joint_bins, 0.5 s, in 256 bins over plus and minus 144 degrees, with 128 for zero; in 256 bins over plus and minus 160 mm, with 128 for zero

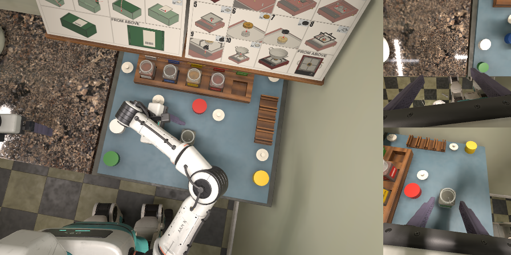R joints 119 29 -119 92 101 -106 154, 463 -286 131, -10 -52 -85, -98 18 0, 68. L joints 116 34 -81 87 -68 114 -120, 440 175 279, 0 0 -100, 0 -100 0, 128. Torso joints 370. Base. Camera 332 -328 1158, 15 0 -99, 2 -100 1

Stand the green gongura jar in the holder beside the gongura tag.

125 132 125 131 124 132 129 135 128 128 128 128 128 128 128 255 129 128 128 128
